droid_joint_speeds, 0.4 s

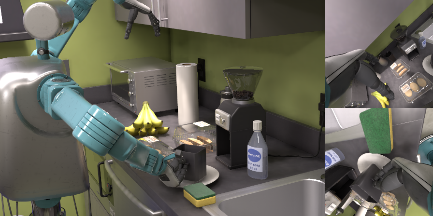R joints 90 90 -129 132 -17 -12 -101, 407 -269 71, 78 62 6, 7 0 -100, 1, tips 15 37 124, 21 53 125, 4 53 125. L joints 144 17 -86 89 -78 97 -106, 409 29 466, 0 0 -100, -100 0 0, 96, tips 15 12 123, 21 -106 124, 4 -106 125. Torso joints 356. Camera -180 -1536 632, 37 89 -26, 92 -40 -5

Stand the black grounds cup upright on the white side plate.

[-0.01, -0.01, 0.00, -0.01, -0.07, 0.00, 0.07, 1.00, 0.000, 0.000, 0.000, 0.000, 0.000, 0.000, 0.001, -0.005, 0.000, 0.00, 0.00, 0.00, 0.00, 0.00, 0.00, 0.00, 0.00, 0.000, 0.000, 0.000, 0.000, 0.000, 0.000, 0.000, 0.000, 0.000, 0.000]
